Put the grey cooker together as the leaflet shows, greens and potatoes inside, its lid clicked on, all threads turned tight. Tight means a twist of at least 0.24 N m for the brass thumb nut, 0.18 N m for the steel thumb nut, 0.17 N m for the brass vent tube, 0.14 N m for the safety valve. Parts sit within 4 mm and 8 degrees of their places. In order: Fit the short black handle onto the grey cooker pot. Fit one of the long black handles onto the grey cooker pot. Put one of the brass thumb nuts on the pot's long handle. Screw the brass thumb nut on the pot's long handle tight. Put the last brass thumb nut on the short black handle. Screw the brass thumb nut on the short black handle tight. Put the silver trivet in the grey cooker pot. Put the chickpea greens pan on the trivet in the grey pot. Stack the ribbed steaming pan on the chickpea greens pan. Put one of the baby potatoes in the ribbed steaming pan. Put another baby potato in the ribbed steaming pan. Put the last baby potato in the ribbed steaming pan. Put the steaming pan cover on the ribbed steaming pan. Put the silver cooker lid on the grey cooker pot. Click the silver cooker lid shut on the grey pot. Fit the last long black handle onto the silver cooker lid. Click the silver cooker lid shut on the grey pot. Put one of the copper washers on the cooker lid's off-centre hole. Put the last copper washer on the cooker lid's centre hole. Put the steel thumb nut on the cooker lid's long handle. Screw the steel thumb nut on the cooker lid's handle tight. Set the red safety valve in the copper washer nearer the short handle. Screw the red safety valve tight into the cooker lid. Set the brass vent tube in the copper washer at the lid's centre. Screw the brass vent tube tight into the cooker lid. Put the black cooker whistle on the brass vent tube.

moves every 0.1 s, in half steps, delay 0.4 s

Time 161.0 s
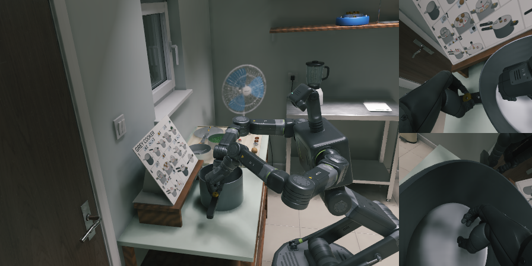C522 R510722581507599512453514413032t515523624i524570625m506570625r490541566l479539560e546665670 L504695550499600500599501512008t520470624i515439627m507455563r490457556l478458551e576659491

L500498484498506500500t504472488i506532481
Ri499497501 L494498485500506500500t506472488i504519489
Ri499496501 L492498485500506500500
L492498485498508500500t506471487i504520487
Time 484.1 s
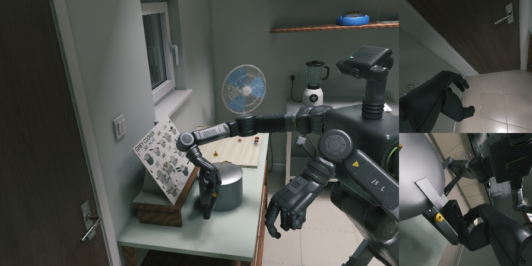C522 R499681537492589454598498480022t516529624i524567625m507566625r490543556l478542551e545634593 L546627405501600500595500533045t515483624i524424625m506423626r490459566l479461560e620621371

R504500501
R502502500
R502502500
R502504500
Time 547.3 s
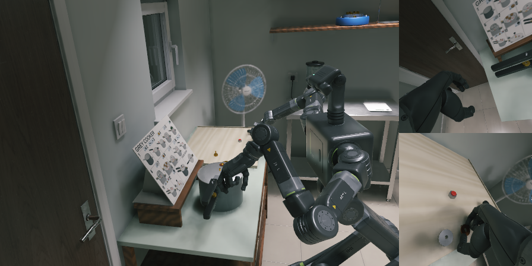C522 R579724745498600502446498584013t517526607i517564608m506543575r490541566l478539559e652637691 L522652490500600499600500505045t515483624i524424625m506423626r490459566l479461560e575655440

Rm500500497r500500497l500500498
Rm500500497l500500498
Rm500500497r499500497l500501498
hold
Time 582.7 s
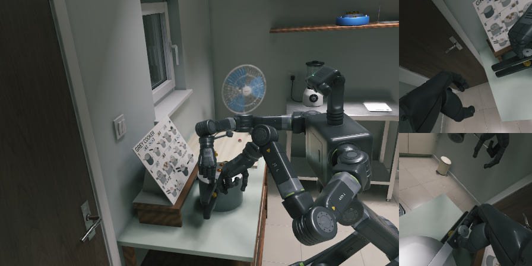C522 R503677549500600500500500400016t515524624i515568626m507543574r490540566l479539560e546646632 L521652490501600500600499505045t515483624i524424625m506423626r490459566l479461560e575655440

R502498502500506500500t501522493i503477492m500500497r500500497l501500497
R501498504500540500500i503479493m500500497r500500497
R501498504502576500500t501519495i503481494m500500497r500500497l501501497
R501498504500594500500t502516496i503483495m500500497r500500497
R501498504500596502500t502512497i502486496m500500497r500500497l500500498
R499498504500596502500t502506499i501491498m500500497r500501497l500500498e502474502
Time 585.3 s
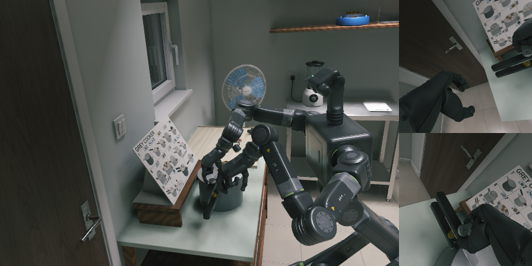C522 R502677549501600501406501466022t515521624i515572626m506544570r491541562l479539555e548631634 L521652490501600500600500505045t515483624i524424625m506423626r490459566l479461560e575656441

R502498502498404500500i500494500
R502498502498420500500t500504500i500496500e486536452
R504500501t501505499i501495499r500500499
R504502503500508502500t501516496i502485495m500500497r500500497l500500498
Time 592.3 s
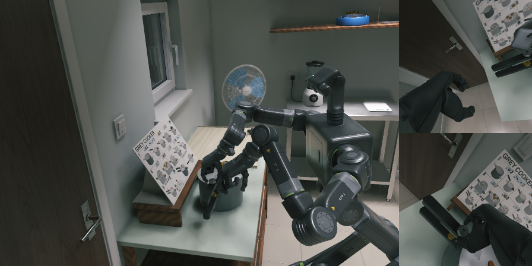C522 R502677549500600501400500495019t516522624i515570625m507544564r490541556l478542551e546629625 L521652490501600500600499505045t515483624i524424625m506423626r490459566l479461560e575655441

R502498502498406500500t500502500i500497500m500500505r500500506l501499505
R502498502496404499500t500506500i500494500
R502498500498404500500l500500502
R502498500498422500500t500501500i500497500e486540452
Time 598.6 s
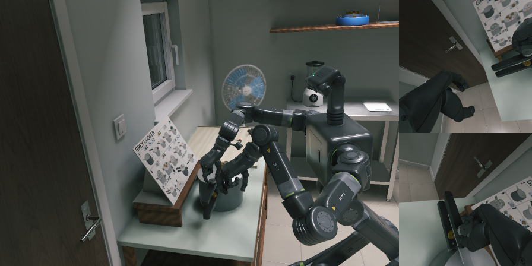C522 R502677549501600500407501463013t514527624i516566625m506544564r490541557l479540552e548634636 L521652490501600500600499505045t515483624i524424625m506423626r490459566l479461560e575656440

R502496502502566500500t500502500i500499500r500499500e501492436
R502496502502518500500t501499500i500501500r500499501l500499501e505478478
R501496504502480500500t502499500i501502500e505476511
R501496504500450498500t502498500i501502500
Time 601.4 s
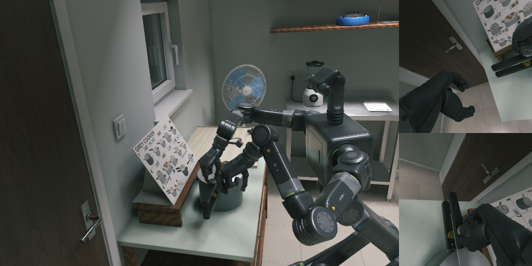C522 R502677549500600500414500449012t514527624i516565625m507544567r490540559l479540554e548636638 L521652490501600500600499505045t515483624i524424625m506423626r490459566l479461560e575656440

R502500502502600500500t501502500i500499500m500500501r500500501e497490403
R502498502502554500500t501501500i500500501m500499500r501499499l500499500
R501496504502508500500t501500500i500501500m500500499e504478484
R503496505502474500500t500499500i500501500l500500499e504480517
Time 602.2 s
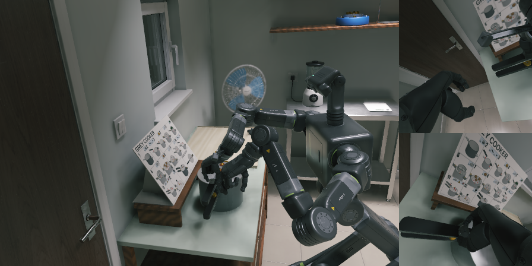C522 R501677549500600500417500556016t515524625i516566625m507544565r491541558l478540553e546628611 L521652490501600500600499505045t515483624i524424625m506423626r490459566l479461560e575655441

R504498501498388500500t500499500m500499507r499499505l500499505
R504496501498392500500m500500506
R502496500498398502500m500500504l500500502e508534544
R502496502498402502500r500500502l501500502
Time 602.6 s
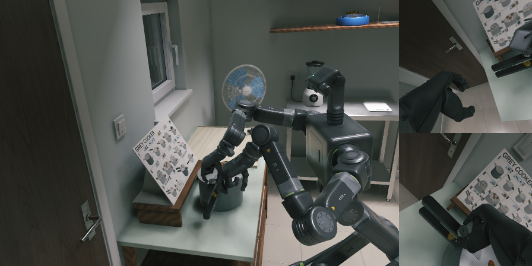C522 R502677549500600500400500496020t515522625i515570625m507544566r491541558l479540553e546628625 L521652490501600500600500505045t515483624i524424625m506423626r490459566l479461560e575655441

R502498502498406500500m500500502r500500502
R502498502498406500500r500500502l500500502
R502498500498404500500r500500502
R502498500498420500500r500501502l500500501
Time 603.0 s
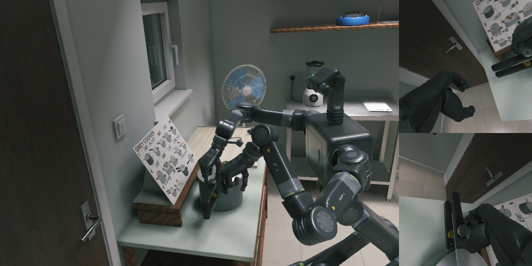C522 R502677549500600501430501429022t515521625i516572625m507543573r490540563l478539557e548635638 L521652490501600500600500505045t515483624i524424625m506423626r490459566l479461560e575655440

R504498501498456500500
hold
hold
R502498502500500500500
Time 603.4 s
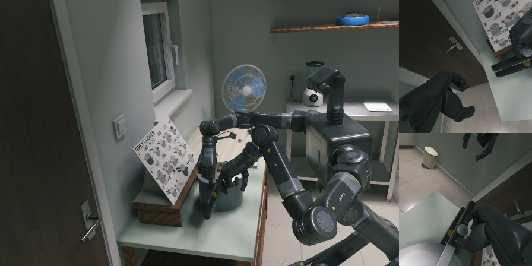C522 R502677549500600500488500401022t515521625i516572625m507543574r490540565l478539559e547642636 L521652490501600500600499505045t515483624i524424625m506423626r490459566l479461560e575655440

hold
hold
R502498502
hold
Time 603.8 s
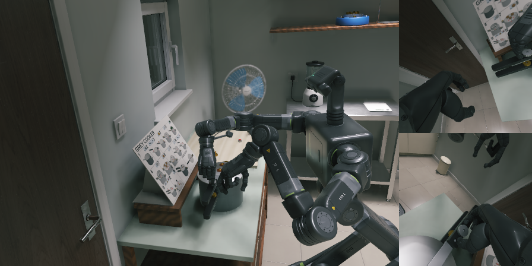C522 R502677549500600500500500400022t515521625i516572625m507543574r490540566l479539560e546644633 L521652490500600500600500505045t515483624i524424625m506423626r490459566l479461560e575655440

hold
Rt500502500i499499500
R502500502t500508499i500494499m500500499r500500499l500500499
Rt500503500i500498500m499500500l501500500
R502500502t500502500i500498500
Rt501511498i501490498m500500499r500500499l500500499
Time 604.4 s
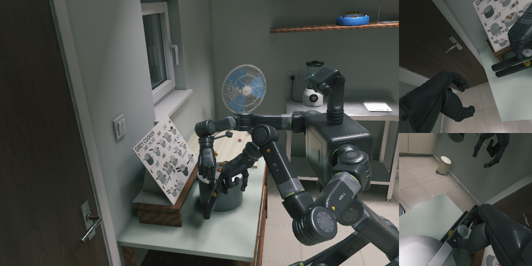C522 R502677549500600500500500400022t515521625i515572625m507543574r490540566l479539560e546644632 L521652490501600500600499505045t515483624i524424625m506423626r490459566l479461560e575655440

Rt502522493i503479493m500500497r500500497l500500497
Rt503527490i504474490m500500497
R502498500500506500500t502524492i503477492m500500497r500500497l501501497
R502498500500538500500t503525491i503476491m500500497r500500497
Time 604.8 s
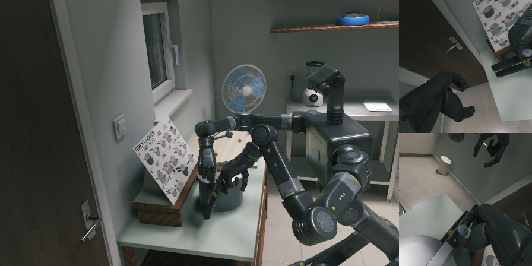C522 R502677549500600500500500400016t515525624i515569625m506543574r490540566l479539559e546644632 L521652490501600500600499505045t515483624i524424625m506423626r490459566l479461560e575655440

R502498502500572500500m500500497l501501498
R502498502500590502500t503521493i503482494m500500497r500500497l500500498
R502498502500594500500t502518495i503485496m500500497l500500498
R502498502500596500500t502513497i502488497m500500497r500501497l500500498e502470500
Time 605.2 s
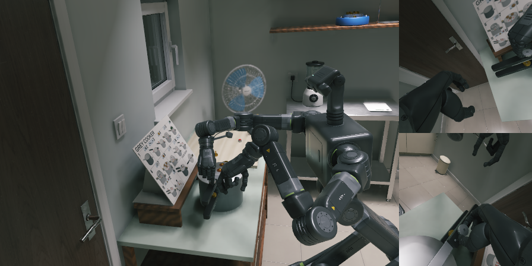C522 R502678549500600500496500400011t515528624i516565624m506543570r490540562l479540556e546645633 L521652490501600500600499505045t515483624i524424625m506423626r490459566l479461560e575655440

R502498500500598500500t501511497i501490497m500500497l500501498
R500498500500602500500t501509498i500491498r500501498
R500498502500608500500t502508498i501492498m500501498r500501498l500501499
R500498502500616500500t502510498l500501499
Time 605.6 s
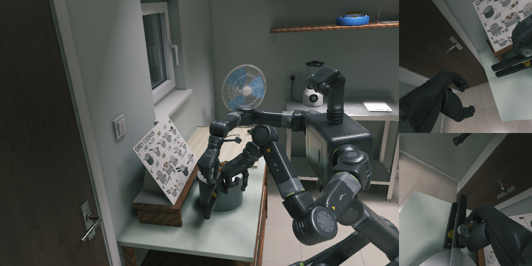C522 R502677549500600501438501422011t515528624i516566625m506543566r490540559l479540553e548639639 L521652490501600500600500505045t515483624i524424625m506423626r490459566l479461560e575655440

R500498502500622500500t502510498m500501499r499501499e486478397
R500498502502624500500t502512497i501491498r499501499
R500498502502604500500t501507499i500495499r500501500e498482399
R502496502502560500500t501501500i500501500r501500500
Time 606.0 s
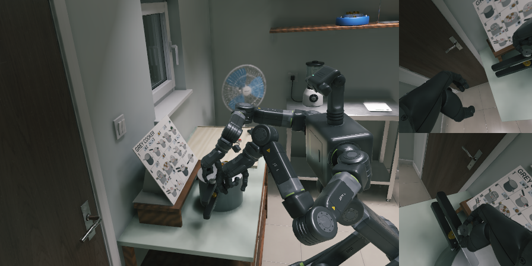C522 R502677549501600500401501483013t515527624i515566625m506544563r490542556l478541551e547634633 L521652490501600500600499505045t515483624i524424625m506423626r490459566l479461560e575655440

R501494504502514500500t501499500i500501500
R501496504500478498500t502499500i501502500r500499500
R501498504500448498500t501499500i500502500
R504498501500416498500t501498500i500503500e504502575
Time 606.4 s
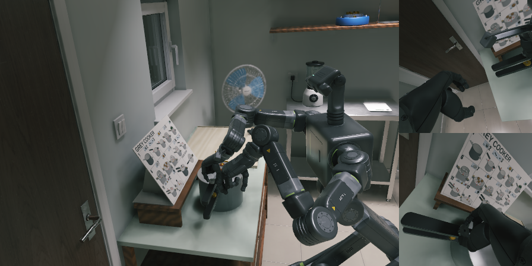C522 R502677549500600499417500556014t513526624i515565625m506545563r490543556l478542551e545630613 L521652490501600500600499505045t515483624i524424625m506423626r490459566l479461560e575655440

R504498501500394500500t500498499i500503500
R504498503498384500500e513516599
R504498503498384500500t500499500i500502500m500499504r500499502l500500502
R504498501498390500500m500500506r500499506l500499504e515520569
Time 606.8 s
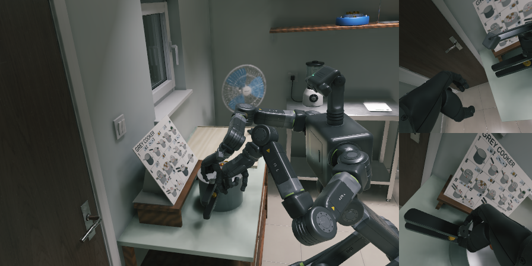C522 R501677549500600500407500537018t515523625i516568625m506545563r490542556l478542551e545629615 L521652490501600500600499505045t515483624i524424625m506423626r490459566l479461560e575655441

R504498501498398500500i499502500m500500507r500500505l501497504
R502496500498402500500m500500506r500500503l501498505
R502496502498406500500t501501500m500499506r500500505l501499505
R502498502498406500500t501505500i500496500l500500504
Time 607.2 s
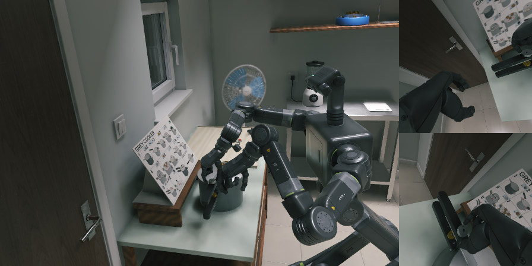C522 R502677549500600501409500459021t515521624i516571625m506544565r491541557l478542552e547632633 L521652490500600500600500505045t515483624i524424625m506423626r490459566l479461560e575655440

R502498500498404500500t500505500i500496500
R504498501498414500500t500505500i500496500e486542452
R504500501498450500500t499500500
R504502503498496500500t500507498i501494499m500500499r500500499l500500499
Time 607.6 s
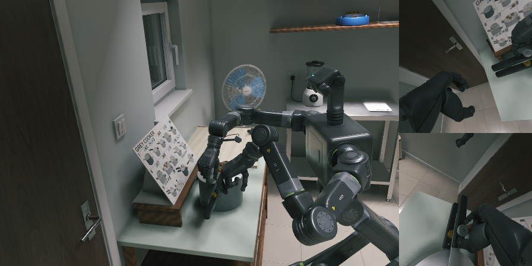C522 R502677549500600501455501411021t515522624i515572625m506543573r491540564l479539558e548638639 L521652490501600500600500505045t515483624i524424625m506423626r490459566l479461560e575656440

R502500502500546500500t501517495i502485496m500500497r499500497l500500497
R502500502502578500500t502525492i503478493
R502498502500592500500t503523493i503480493m500500497r500500497l501501497
R500498500500594502500t504525492i504477492m500500497r500500497l501501498e507454519
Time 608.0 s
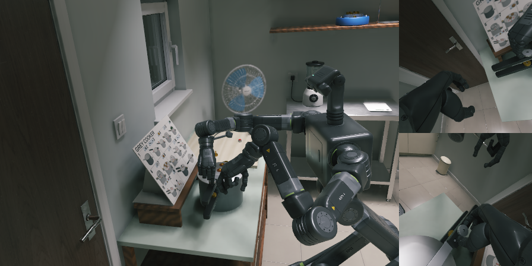C522 R502677549500600500500500400016t515525625i515568625m506543574r491541566l479539560e546646632 L521652490501600500600499505045t515483624i524424625m506423626r490459566l479461560e575655440

R500498500500592500500m500500497l501501498
R502498500500596500500t504523492i502479492m500500497r500500497l500500498e498452482
R502498500500600500500t504521494i500482494m500500497l500500498
R500498500500608500500t505519495i500485495m500500497r500501497l500500498
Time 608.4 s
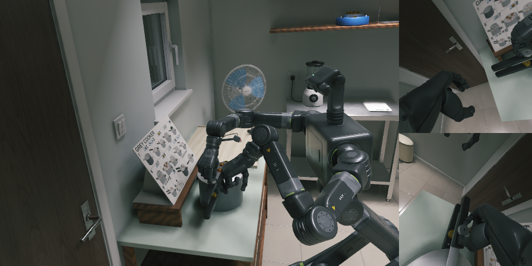C522 R502678549500600500449500414011t514528624i516565625m507543571r490541562l479540556e548642638 L521652490500600500600500505045t515483624i524424625m506423626r490459566l479461560e575655440

R500498502500618500500t504516495i501487496m500500497l500501498e486470413
R500498502502622500500t503514496i501490497r500501498l500501498
R500498502502624500500t503511497i501493498m500501498r500501498
R500496502502602500500t501506499i501496499m500501500r500501500e497494403
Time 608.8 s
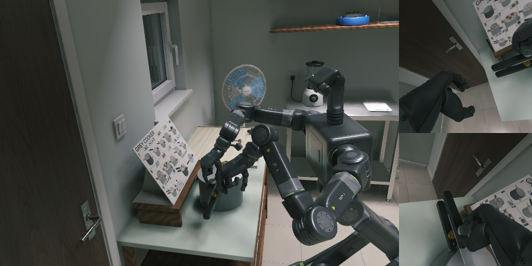C522 R502678549500600500406500466011t514528624i516565625m507543567r490541559l479540553e548633636 L521652490501600500600499505045t515483624i524424625m506423626r490459566l479461560e575656440

R502496502502556500500t500501500i501500500m500500501r500500501l500499501
R502494502502508500500t501500500i500501500
R501496504500476500500t502499500i500502500
R501496504500444498500t502499500i500502500
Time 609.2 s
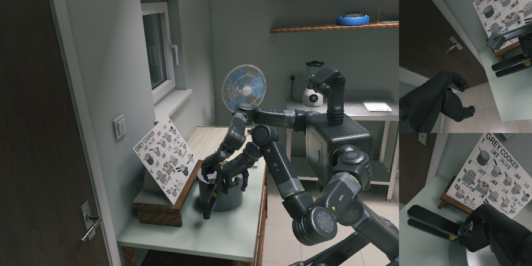C522 R502678549500600499412500547013t514526624i515565625m507544564r490542556l478541551e545629617 L521652490501600500600499505045t515483624i524424625m506423626r490459566l479461560e575656440

R502498502500412498500t501499500i500503500
R504498501500392500500t500497500e507512594
R506498503498386500500
R504498503498386500500e515522585
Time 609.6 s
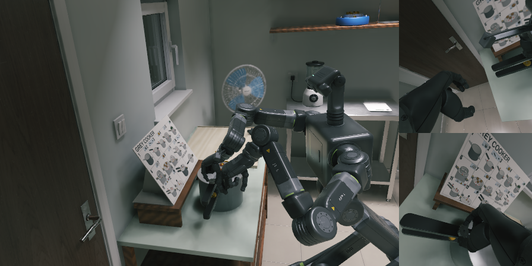C522 R501677549500600500413500549016t514524624i515567625m507544565r490542558l478540552e545628612 L521652490501600500600499505045t515483624i524424625m506423626r490459566l479461560e575655441

R504498501498392500500i500501501m500500504r500498503l500500503e513522564
R504498501498396500500i500502501m500500506r500497504e510520544
R502498500498402500500m500500506r500499506l501499502
R500496502498406500500i500501500m500500505l500500502
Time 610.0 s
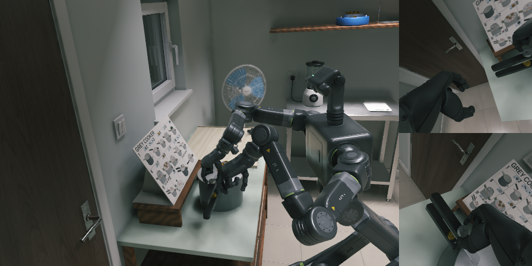C522 R502677549500600501403500477020t515521624i515569625m507544565r490542558l478540552e547631629 L521652490500600500600500505045t515483624i524424625m506423626r490459566l479461560e575656441

R502500502498406498500r500501503l500500502
R504498501498404498500r500500502l500500502
R504498501496418499500r500500502
R504498501498454502500m500500501l501499503
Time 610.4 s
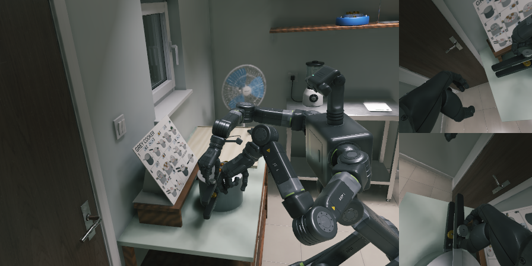C522 R502677549500600501442501418021t515521624i515571626m507543571r490539563l478540555e549635639 L521652490500600500600500505045t515483624i524424625m506423626r490459566l479461560e575655440

hold
hold
hold
hold
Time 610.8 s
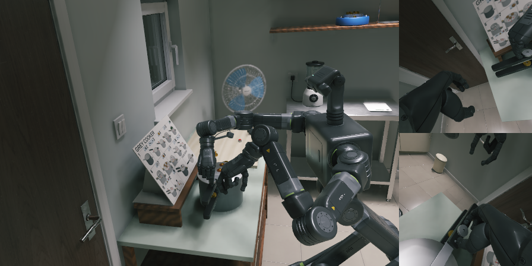C522 R502677549500600500498500400022t515521624i515572626m507543573r490540566l478540557e546643634 L521652490501600500600499505045t515483624i524424625m506423626r490459566l479461560e575655440

hold
hold
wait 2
R502498502t500502500i499499500
R502500502t500507499i500493499m500500499r500500499l500500499
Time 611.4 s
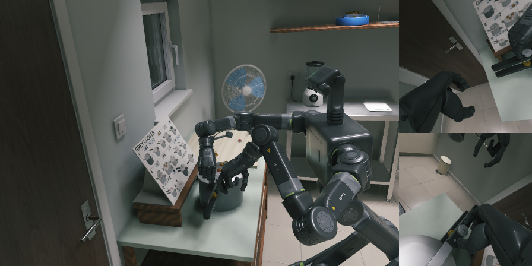C522 R502677549500600500500500400022t515521624i515572626m507543574r490540566l479539560e546644632 L521652490501600500600500505045t515483624i524424625m506423626r490459566l479461560e575655440

Rt500503500i500497500m499500500r499500500l500500499
Rt500502500i500498500l501500500
R502498502t501510498i501491498m500500499r500501499l500500499
Rt502521494i503480493m500500497r500500497l500500498
Rt503527491i504474490l501500497
R502498502500506500500m500500497r500500497
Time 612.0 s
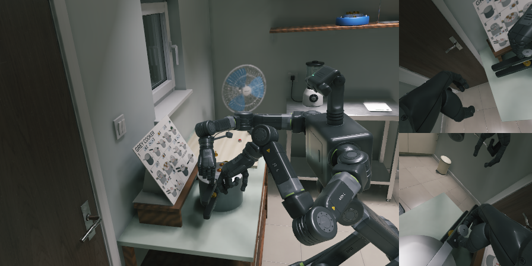C522 R502678549500600500500500400016t515525624i515568625m506543574r490540566l479539559e546644632 L521652490501600500600499505045t515483624i524424625m506423626r490459566l479461560e575655440

R502498502500538500500t503526491m500500497r500500497l501501497
R502498502500572500500t503525491i504477491m500500497
R502498502500590500500t502522493i503481493m500500497r500500497l500500498
R502498502500594500500t502515496i502487496m500500497r500501497l500500498
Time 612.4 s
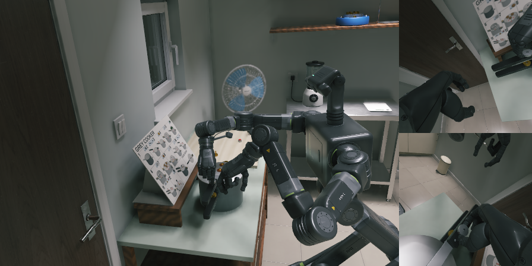C522 R502678549500600500500500400011t515527624i516564624m506543571r490540563l479539557e546644632 L521652490501600500600499505045t515483624i524424625m506423626r490459566l479461560e575655440

R502498502498592500500t502510498i500490498m500500497l500500498e503472505
R500498500498596500500i500491498m500500497r500501497l500501498
R500498500500600500500t502509498
R500498502502606500500t503509498i501493498m500501498r500501498l500501499
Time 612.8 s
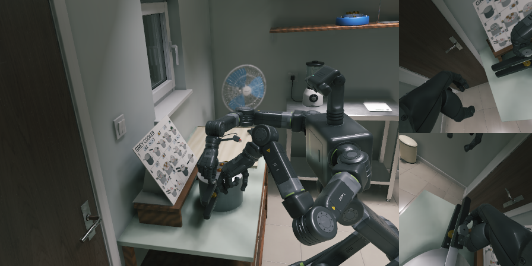C522 R502678549500600501452501412011t514528624i516565625m506543567r490540560l479540554e548640638 L521652490501600500600500505045t515483624i524424625m506423626r490459566l479461560e575655440

R500498502502616500500t503508498i501495498l500501499
R500498502500622500500i501495499m500502499r500502499e486476397
R500498502500624500500t503510498i501493499m500501500
R502496502502608500500t502507499i500495499r500501500
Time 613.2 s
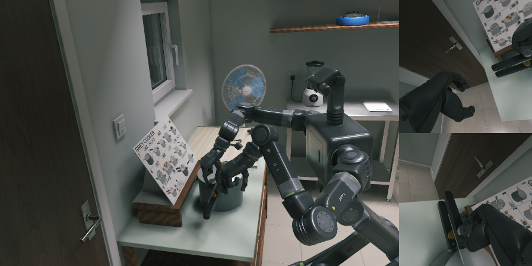C522 R502678549501600500408500462013t514526624i515565625m506543564r490541557l478541552e548634636 L521652490501600500600499505045t515483624i524424625m506423626r490459566l479461560e575656440

R502498502502562500500t502502500i500499500m500499500r500499500
R502498502502524500500t503500500i500501500e502492472
Rt501498500i500502500r500499500
R503496505500502500500i500503500
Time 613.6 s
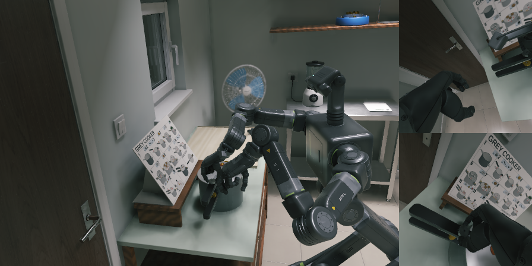C522 R502678549500600499410501544014t512525624i516564625m506545563r490543556l478541551e545630618 L521652490501600500600500505045t515483624i524424625m506423626r490459566l479461560e575656440

R504496503t500498500i500503500
R502496500500494500500t500498500e502486498
R502496500500476500500e504476515
R502496502500450500500i499502500m500499505r500498503l500499504
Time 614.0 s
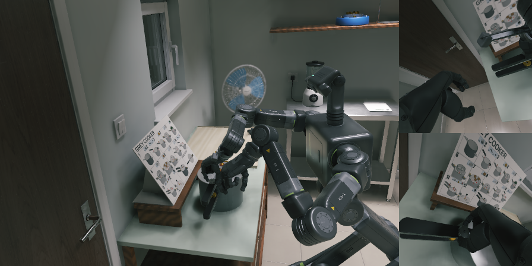C522 R501677549500600500420500559017t514523624i516566625m506544563r490542556l478541551e545629610 L521652490501600500600500505045t515483624i524424625m506423626r490459566l479461560e575655441

R504498503498418498500i499503500m500499506r500499506l500499503
R504498503498396498500t501500500m500500506l501498506
R504498503498386500500m500500506r500500503l500500503
R504498503498386502500i500501500m500500505r500500502l500500503
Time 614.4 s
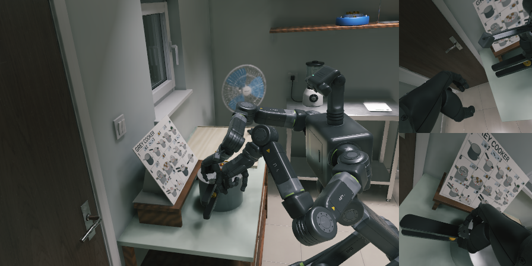C522 R501677549500600500414500550020t514522624i516569625m506544563r491541556l478541551e546626611 L521652490501600500600499505045t515483624i524424625m506423626r490459566l479461560e575655440

R502496500498392502500m500500502r500500502l500500502
R502498500498396500500m500501502
R502498500498402500500r500500502
R502498502498406500500r499500502l500500501
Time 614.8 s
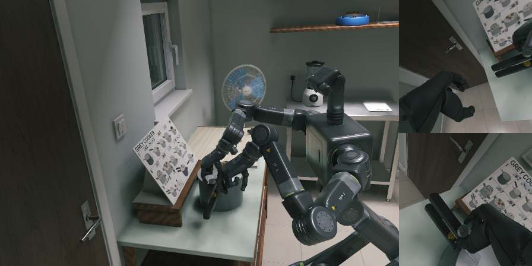C522 R502677549501600500402501480021t515521624i515572625m506543571r491540562l478540557e547629629 L521652490500600500600500505045t515483624i524424625m506423626r490459566l479461560e575655441

R502498502498406500500
R502498500498404500500r500500501
R504498501498414500500l501499501
R504498501498448502500
